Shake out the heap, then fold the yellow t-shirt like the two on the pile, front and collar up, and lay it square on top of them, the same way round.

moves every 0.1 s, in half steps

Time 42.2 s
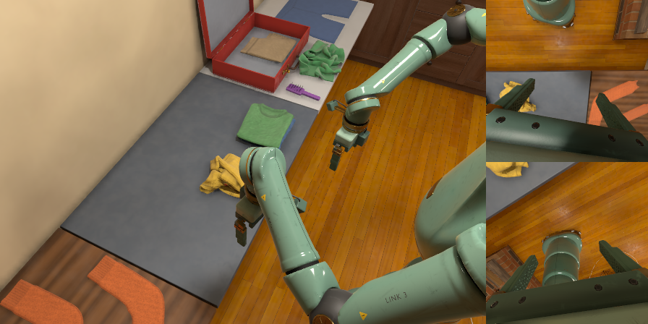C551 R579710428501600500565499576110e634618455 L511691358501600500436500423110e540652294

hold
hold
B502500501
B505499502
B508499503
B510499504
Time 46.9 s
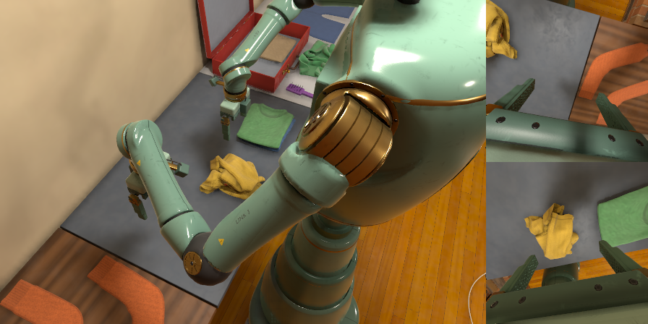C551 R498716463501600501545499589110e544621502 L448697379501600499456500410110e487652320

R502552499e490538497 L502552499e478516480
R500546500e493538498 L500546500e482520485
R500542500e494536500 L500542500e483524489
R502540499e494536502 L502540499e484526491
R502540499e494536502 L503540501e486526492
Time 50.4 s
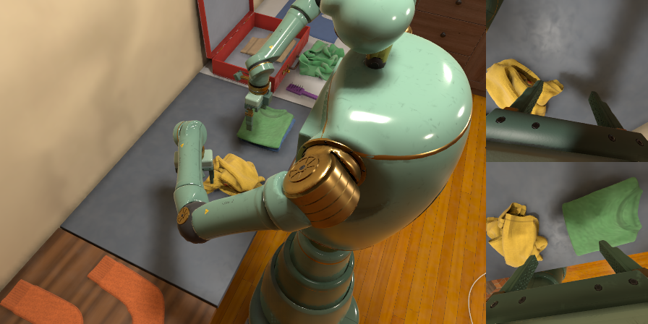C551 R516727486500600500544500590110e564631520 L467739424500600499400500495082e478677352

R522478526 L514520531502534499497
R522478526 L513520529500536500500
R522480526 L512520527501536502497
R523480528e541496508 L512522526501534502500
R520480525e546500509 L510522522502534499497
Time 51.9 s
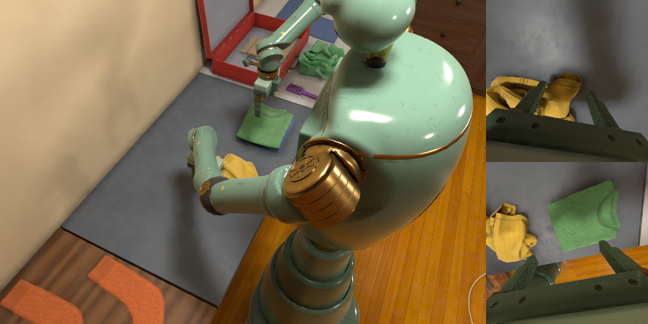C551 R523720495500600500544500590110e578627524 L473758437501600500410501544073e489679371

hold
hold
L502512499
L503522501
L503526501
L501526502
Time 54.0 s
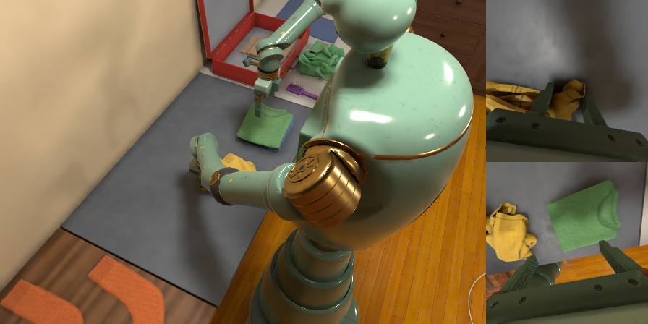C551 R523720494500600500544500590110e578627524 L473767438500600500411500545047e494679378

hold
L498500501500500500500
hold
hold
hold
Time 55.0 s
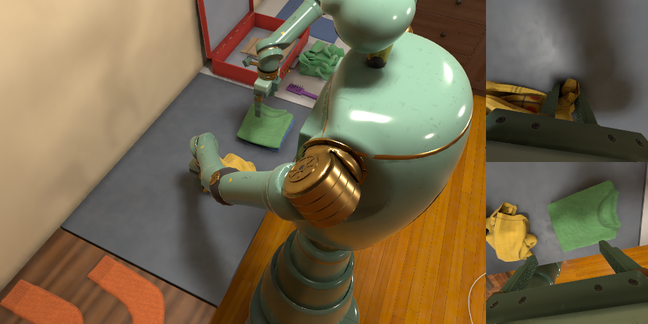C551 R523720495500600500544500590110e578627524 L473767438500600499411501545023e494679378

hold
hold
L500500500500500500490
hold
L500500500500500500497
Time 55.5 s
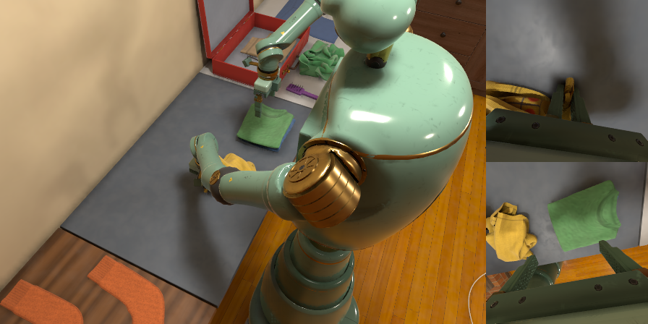C551 R523720495500600500544500590110e578627524 L473767438500600499411501545011e494679378

hold
hold
hold
L502500499500500500495
L502500499500500500495
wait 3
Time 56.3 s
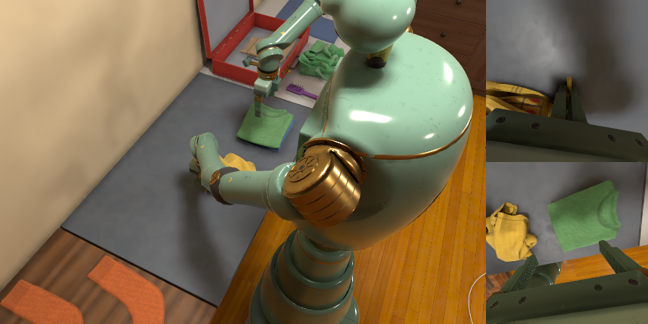C551 R523720495500600500544500590110e578627524 L473767438500600499411501545006e494679378

L499500498500500500490
hold
hold
L500500500
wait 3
L503478503501500504500
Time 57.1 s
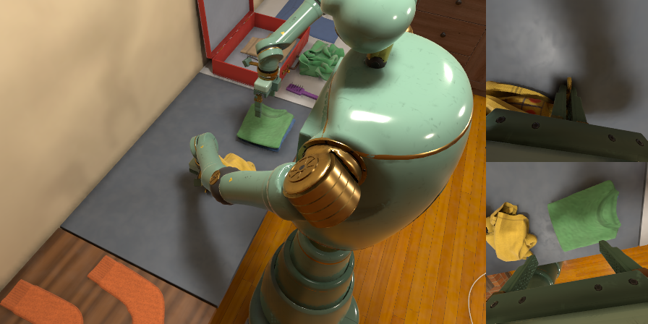C551 R523720495500600500544500590110e578627524 L473767438500600499411501545005e494679378

L507456506505500507500
L507446506505500507500
L507448506505498507500
L507446508503498508500
L505446509503500508500
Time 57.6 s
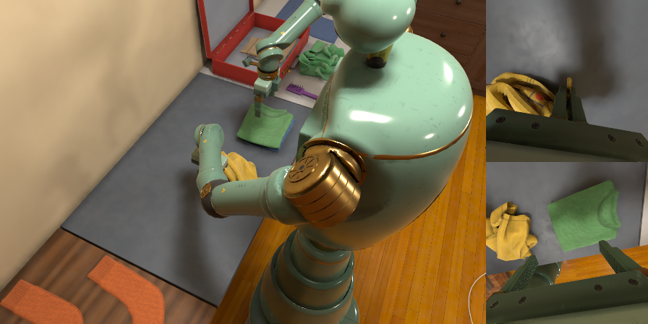C551 R523720495500600500544500590110e578627524 L475755440494600503411493544005e489680370

L505444507503500508500
L503444508503500508500
L502446506505500507500
L501446504505500507500
L501444504503500508500
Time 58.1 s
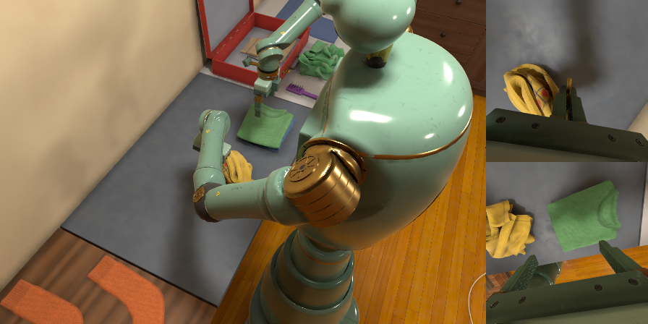C551 R523720495500600500544500590110e578627524 L475740442487599507411485544005e485679366

L501444504502498506500e482484498
L501444502503498508500
L499444503505500507500
L499442503507500508500
L497440503512500510500
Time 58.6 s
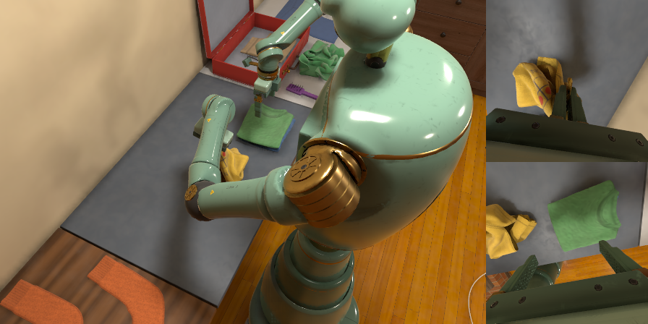C551 R523720495500600500544500590110e578627524 L475725443481597511412478543005e480675365

L496442501515502512500
L496442501514502510500
L494442502514500510500
L495440504517500511500
L494442502515500512500
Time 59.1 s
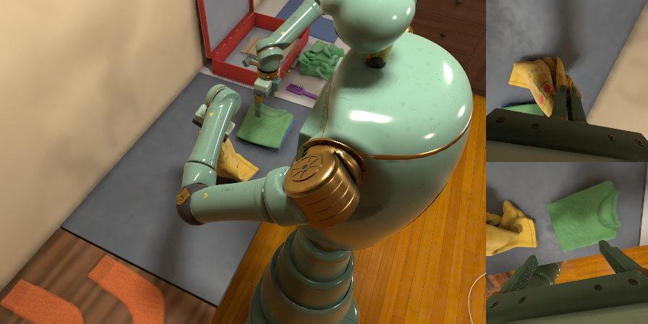C551 R523720495500600500544500590110e578627524 L474710444472593524415464539005e476672361

L494438500515500512500
L494438500514502510500
L492440501514502510500
L492438501517500511500
L491438499517500511500
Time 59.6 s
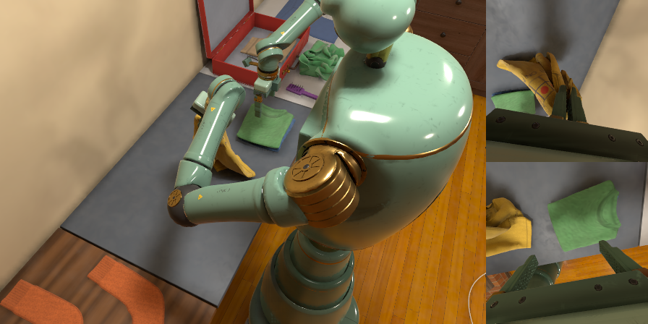C551 R523720495500600500544500590110e578627524 L472693444463585537420451534005e473669358

L491436499515502512500
L491436499515502512500
L489436498515500512500
L489436498517500511500
L489436498517500511500
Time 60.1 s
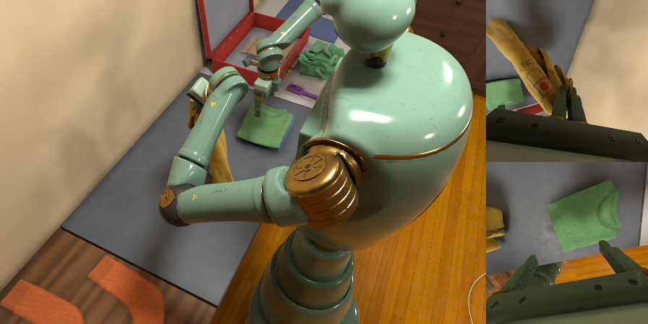C551 R523720495500600500544500590110e578627524 L469677444456575549425439527005e469664355

L488436496514500510500
L488436496514502510500
L488434496515502512500
L487434494517500511500
L485432495517500511500
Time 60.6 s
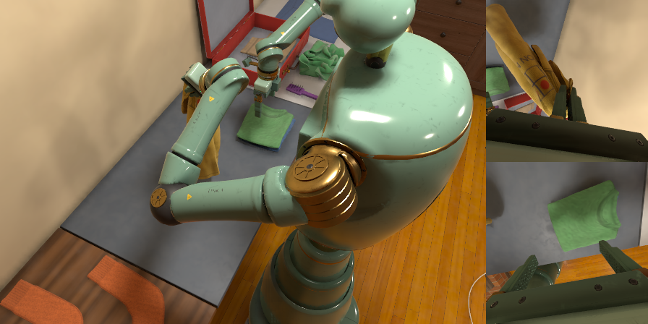C551 R523720495500600500544500590110e578627524 L466659443450564559432429519005e466659353

L485434493515500512500
L485432493515500512500
L485432493517502511500
L482432492517502511500
L481432490515500512500e493486492
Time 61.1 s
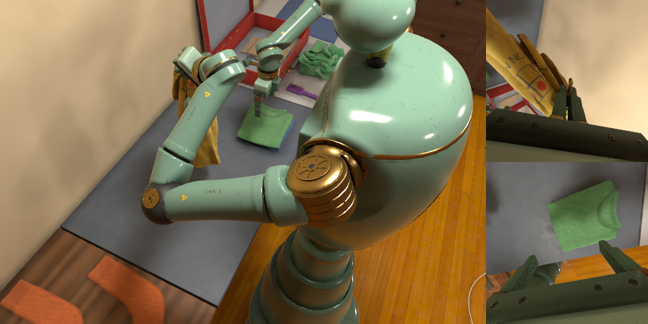C551 R523720495500600500544500590110e578627524 L461642441445550567439421509005e462653350

L484434491515500512500
L492458495
hold
L500498500
hold
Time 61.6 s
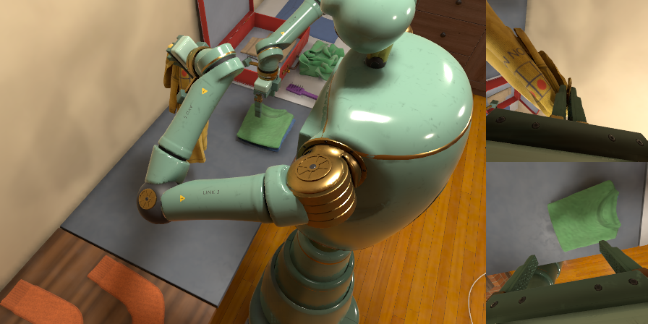C551 R523720495500600500544500590110e578627524 L459633440443543570443418504005e462651350

hold
hold
L501498497503500501500
hold
hold
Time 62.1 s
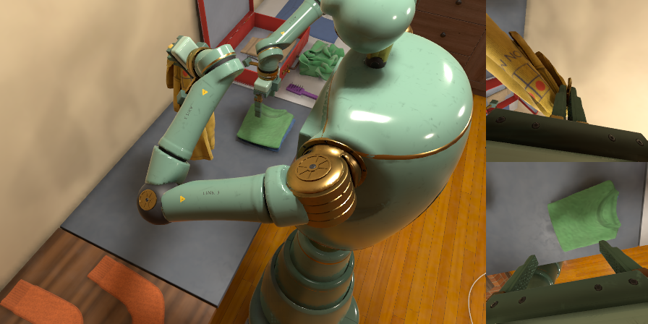C551 R523720495500600500544500590110e578627524 L459633440443542571443418503005e462652349

hold
hold
hold
R498498494498502501500
R493498488494504502500
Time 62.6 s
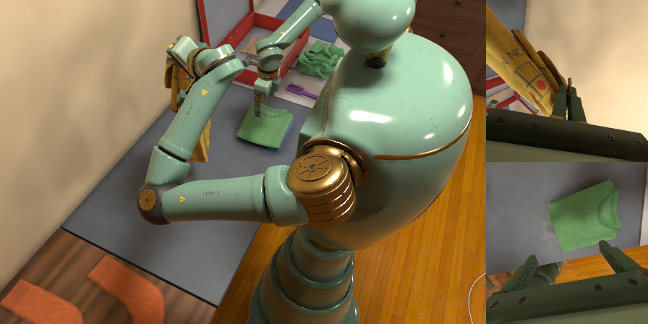C551 R523720494500600500545500589110e578628524 L459633440443542571443418503005e462652349

R489498481490506502500
R484496474486508503500
R479492465481512505500
R474490458477514506500e496502500
R469486452473518508500e493504498
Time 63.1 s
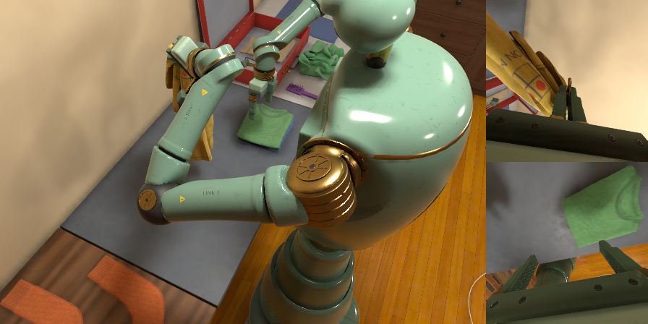C551 R518719487496599486552514584110e576629524 L459633440443542571443418503005e462652349

R461480446469522509500e493506498
R453474441465524509500
R446466439461526510500
R437456438457532510500e490512497
R429446441453536511500e490510497
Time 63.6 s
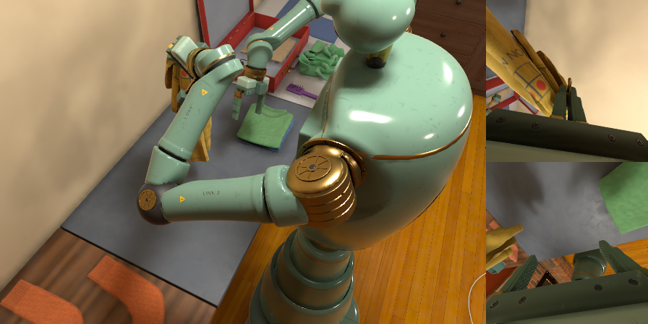C551 R505711472482589458567543560110e574632523 L459633440443542571443418503005e462652349

R419436442449540512500e492516496
R414428451447544511500e492518496 L500500500
R407418462442548511500e492518496
R400408477440552510500e494522496
R396402496437556508500e493526494
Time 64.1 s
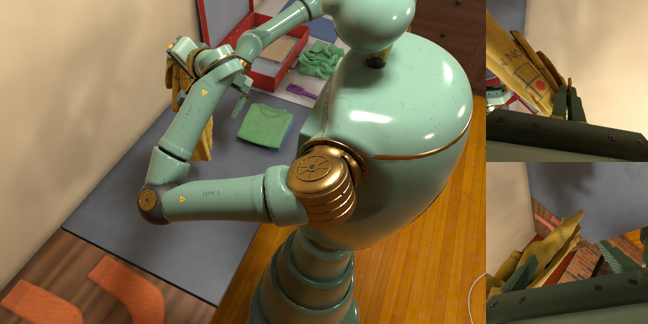C551 R481692460451558435576565502110e571636522 L459633440443542571443418503005e462652349

R397400515434560505500e493526494
R399402537430564502500e493526494
R403408559430566500500e495528493
R410418580427568497500e497532492
R421434597424568492500
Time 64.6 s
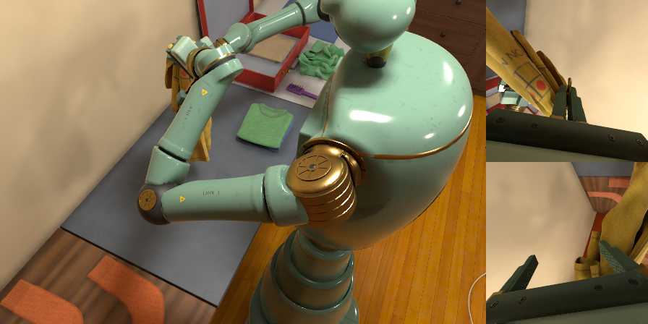C551 R455668472416520450554542427110e569642520 L459633440443542571443418503005e462652349

R432454617423568488500
R448476624422568484500e498534490
R465498626420566480500e500536489
R483522621421564476500e500534489
R497544612419560472500e500534487
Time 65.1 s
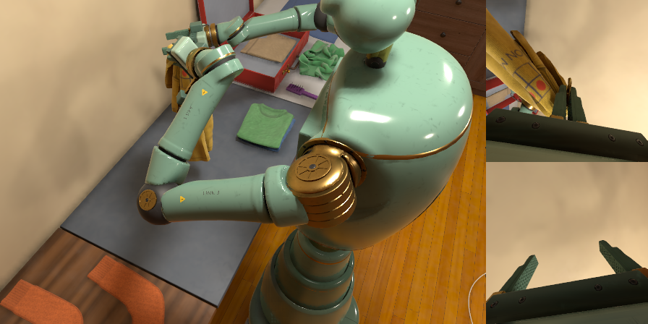C551 R443664504401516496499472404110e568649518 L459633440443542571443418503005e462652349

R510564596418556468500e500532487
R525578578419552466500e500532487
R535584555420546463500e502532489
R544588533418540464500e502530489
R549584512420534463500e504528488
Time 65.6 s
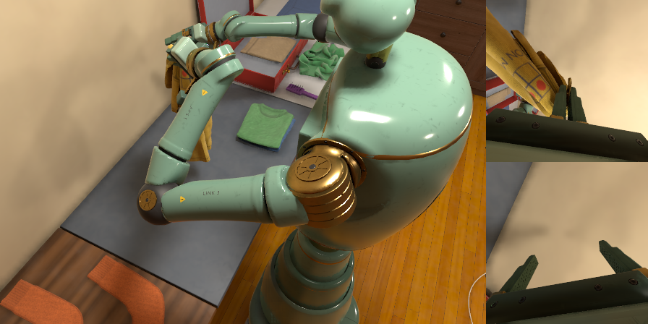C551 R450684522415551514448425458110e569657515 L459633440443542571443418503005e462652349

R552576491423528465500e504526488
R552566472423522465500e504524488
R551552460426516468500e504524488
R550536452429510471500e504522488
R550524450433506474500e507522489
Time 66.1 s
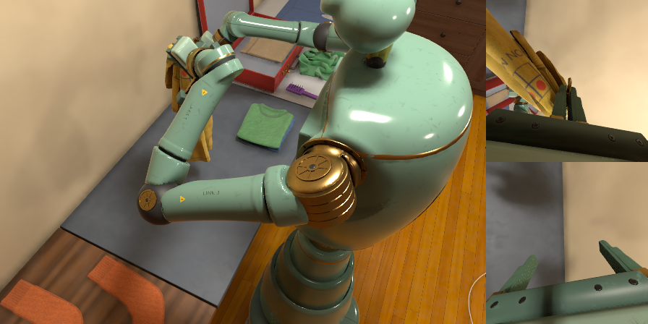C551 R463700514435574483424438521110e570664512 L459633440443542571443418503005e462652349

R545510449437502479500e507520489
R541500451441500484500e507520489
R540488453444496487500e507518489
R537482456447494490500e505516490
R534478464452494492500e505514492
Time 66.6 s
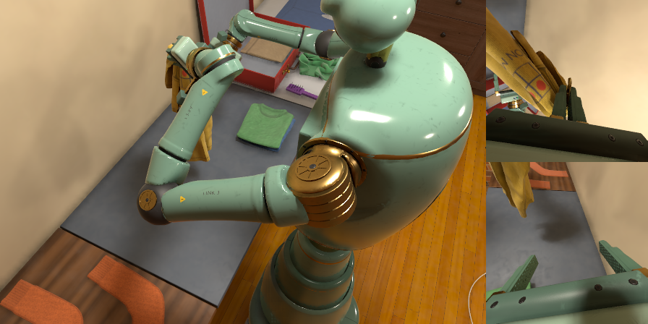C551 R474699502445563445417469547110e573669509 L459633440443542571443418503005e462652349

R530474472459494494500e505514492
R528472477463494497500e504512492
R525474482468494499500e504510492
R522476485472494500500e502508495
R520480490478494499500e502508495
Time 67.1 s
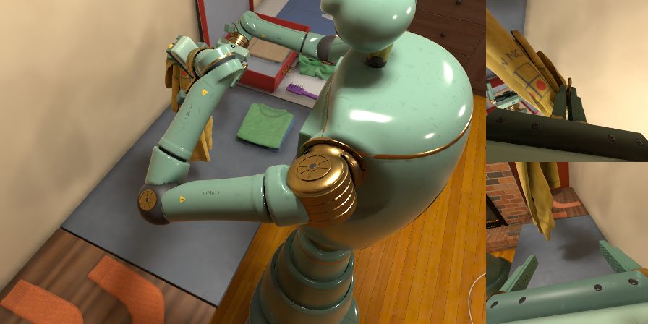C551 R481693496450543425414487550110e574672507 L459633440443542571443418503005e462652349

R515484494484496502500
R511486494485498501500
R507490495490498502500
hold
R502498499
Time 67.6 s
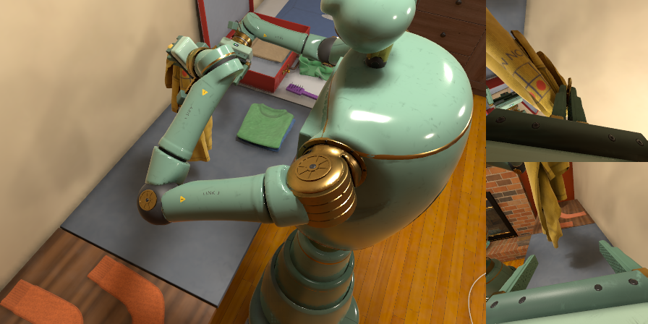C551 R484690495451534420413492549110e575673506 L459633440443542571443418503005e462652349

hold
hold
R494482489498500501497
R487464477496498500495
R485454471496498500500
R483454472496498501497
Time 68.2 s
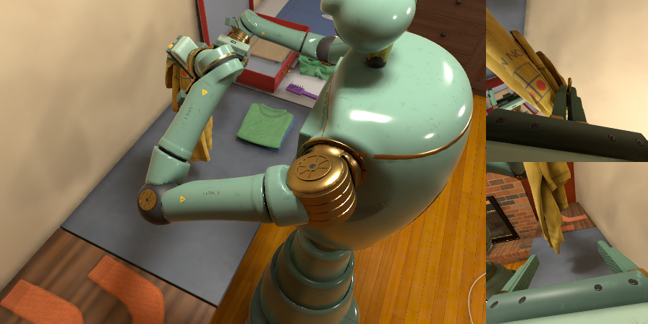C551 R481684491452532419413493549105e574672507 L459633440443542571443418503005e462652349

R484456474494498502500
R484456474494498502497
R483454472494498502500
R483454472494500500497
R486454473494500500500
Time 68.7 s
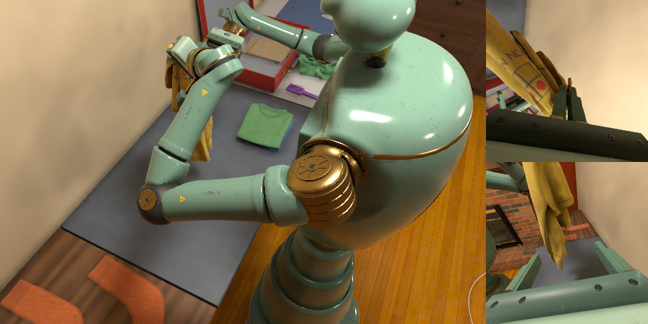C551 R477672484452528417412494548096e570671507 L459633440443542571443418503005e462652349

R486456473496498501500
R484456474496498501500
R483454472494498502495
R483456472
R484456474494500500497
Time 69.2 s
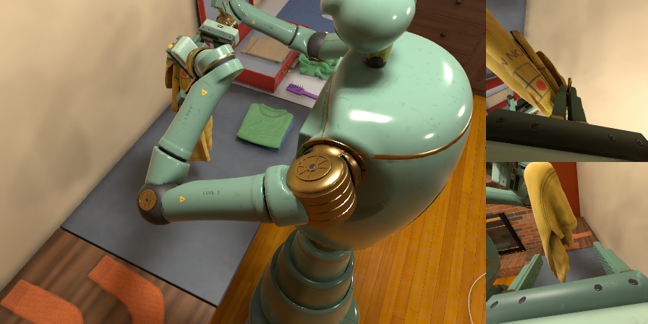C551 R472661477453524415412495547091e565668507 L459633440443542571443418503005e462652349

R484456474494500500500 L502498499
R487458475494498502500
R492472484
hold
hold
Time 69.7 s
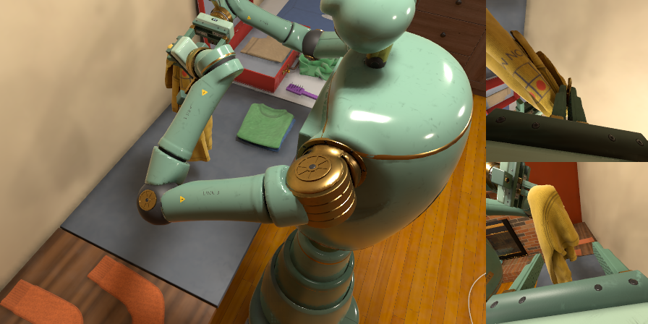C551 R469653473454521414411497546088e561667506 L459633440443542571443418503005e462652349

hold
hold
R506498500499498498497 L504502499500512500500
R511498502499496498496 L508504499500526500500
R513500501 L512504498500532500500
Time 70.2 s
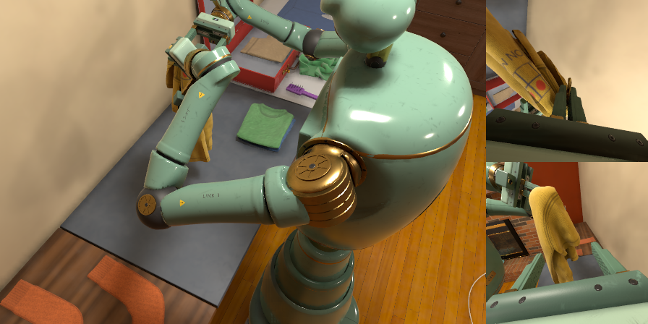C551 R470653473455521413411497545084e561666507 L460634440450542575443418508005e461652346

R515500499499496498500 L512504498500532500500
R516500498499496498500 L513504500501532502500
R515500499499496498495 L513506500501532502500
R514500497499494498500 L512506498500532500500
R515498494499494498500 L511506496500532500500
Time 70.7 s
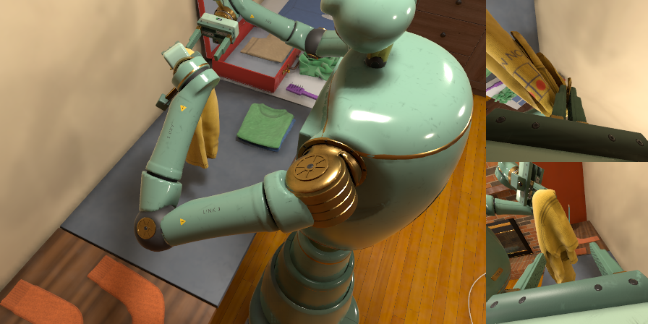C551 R474653473459521411409499542079e563666508 L463635440473542586448418524005e462655336

R515498494499496498500 L513504495500532500500
R515500494499496498496 L514504497500532500500e506510481
R515500494500496500500 L514504497500532500500
R514500493500496500500 L511506496500532500500
R514498491500496500500 L511506494500532500500
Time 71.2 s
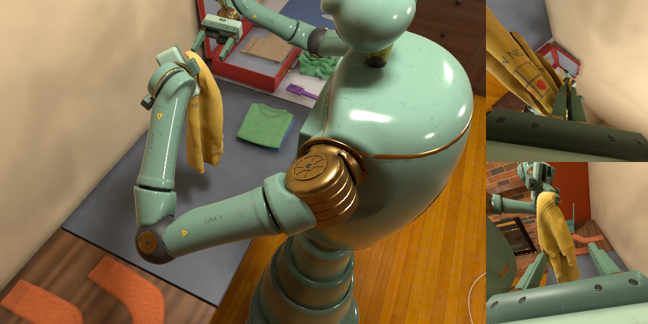C551 R477653471462521410408500539075e565666508 L466637439499542591457418538005e463656331

R515498488500496500497 L513506495500532500500
R515498488500496500500 L513504495501532502500
R515500488500496500500 L513504495501532502500
R516500486 L512506493500532500500
R516500486500496500497 L512506493498532501500
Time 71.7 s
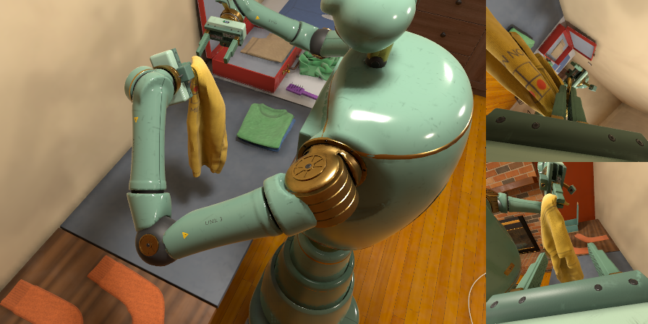C551 R481653468465521409407500536072e567667509 L469638438525542587470418548005e463657331

R515498484 L512504493498532501500
R515500482500496500500 L512504493500532500500
R515500482500496500500 L512506491500532500500
R516498481500496500496 L512506491500532500500
R516498479 L510504492500532500500
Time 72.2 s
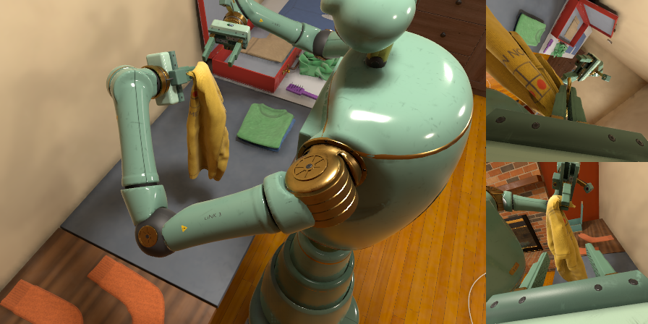C551 R485653463468521408406500533065e569668509 L472640436549541577485417554005e463656335

R515498477500496500500 L509504490498532501500
R515500477 L511504490499532503500
R516500475500496500497 L511506490501532502500
R516498475500496500500 L512506491500532500500
R516498473 L509504490498532501500
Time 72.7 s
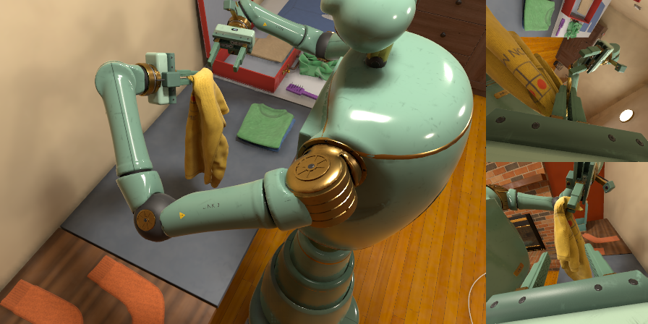C551 R489652457471521407405500530062e571669508 L474641433569541559501417556005e461652342

R516500473500496500500 L509506490498532501500
R514500474 L507504491500528500500
R508498482 L506502493500518500500
hold
R502500499
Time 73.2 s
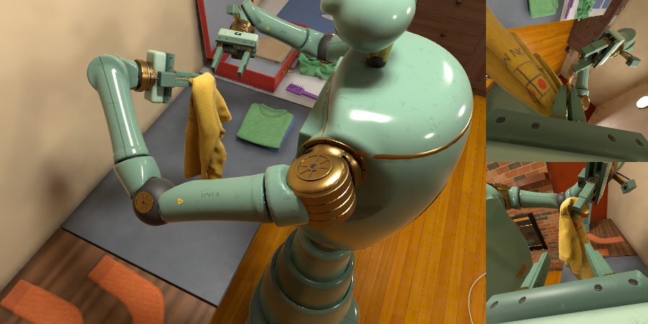C551 R491652452472521406404500528062e572671507 L475642431579541545512417555005e460649347

hold
hold
L500500500498502501500
hold
hold
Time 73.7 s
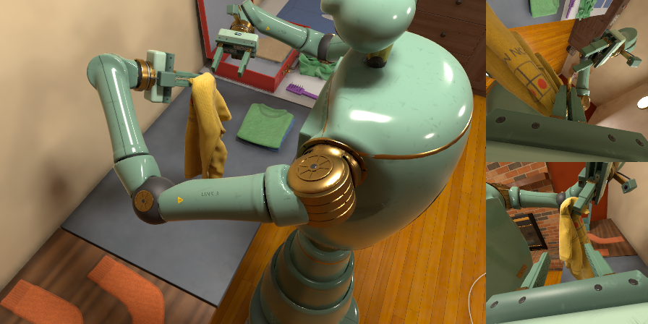C551 R491653452472521406404500528062e572671507 L475642432580542544513418555005e460648348

hold
hold
hold
hold
R501498497498500501495
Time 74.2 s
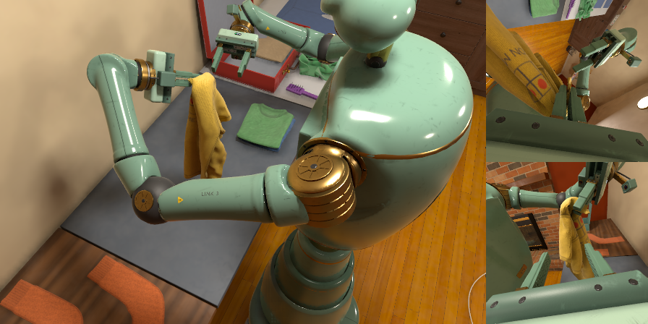C551 R491653452472521406404500528062e572671507 L475642432580542544513418556005e460648348

R498496484
R494494472500498500497
R492494467
R490494467500500500496
R492494467
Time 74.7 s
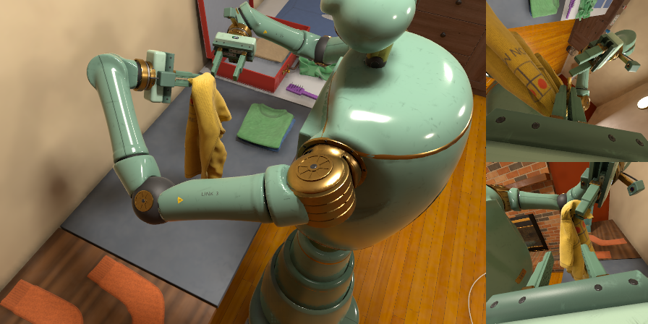C551 R489652446473521406404500527050e568672505 L475642432580542544513418556005e460648348

R493494470501502502496
R491496471
R491496471500500500500
R494496472
R493496470
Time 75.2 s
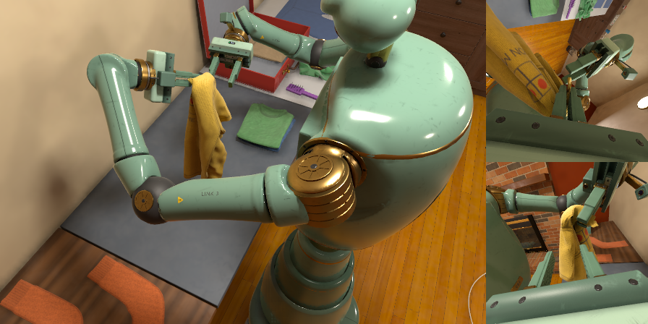C551 R487651438473521406404500528046e564673503 L475642432580542544513418556005e460648348

R491498471
R491498471
R492498473
R495498476
R498498484
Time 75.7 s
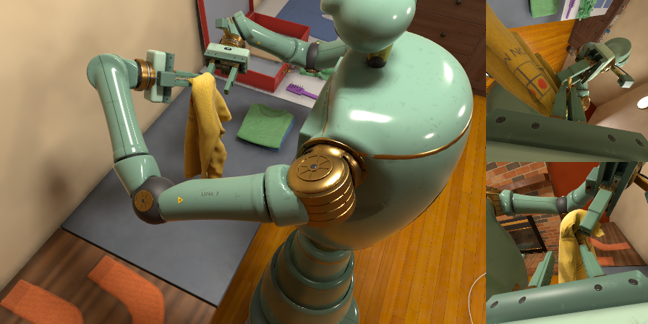C551 R485650431473521406404500528046e560674500 L475642432580542544513418556005e460648348

R498498490
R498498494
hold
hold
R502500499500500500487
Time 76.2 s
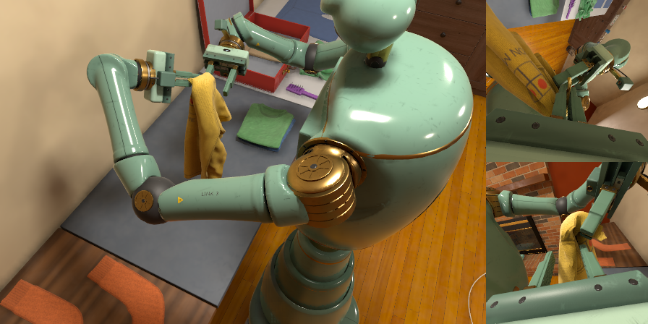C551 R484650429473521406404500528046e559674499 L475642432580542544513418556005e460648348

hold
hold
hold
R502498499500500500490
hold
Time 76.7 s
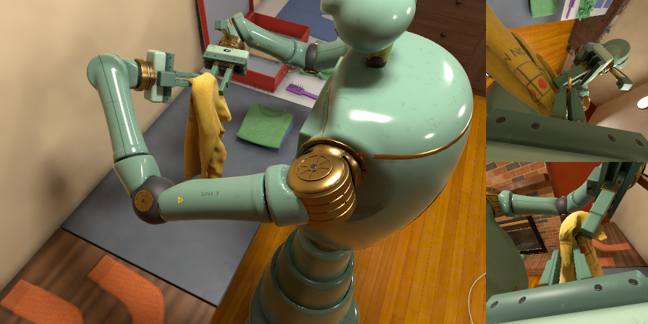C551 R484650429473521406404500528023e559674499 L475642432580542544513418556005e460648348

R500500500500500500497
R500500500
hold
R502498499500500500490
hold
